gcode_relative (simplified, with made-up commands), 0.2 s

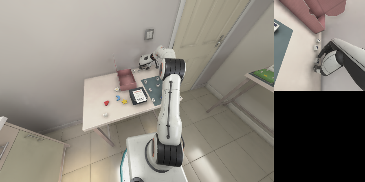R 840 -91 24, 41 -14 -90, 31 95 0, 24, tips 21 35 176, 21 98 178, 9 62 105, -14 57 93, -30 55 84. Base. Camera 19 142 633, 64 -12 -76, -18 -98 0

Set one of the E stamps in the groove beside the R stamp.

G91 G1 X0.0 Y0.0 Z0.0 A0.0 B0.0 C0.0 S21.0
M100 (thumb) -0.1 2.5 -0.8
M100 (index) 0.3 -4.0 0.0
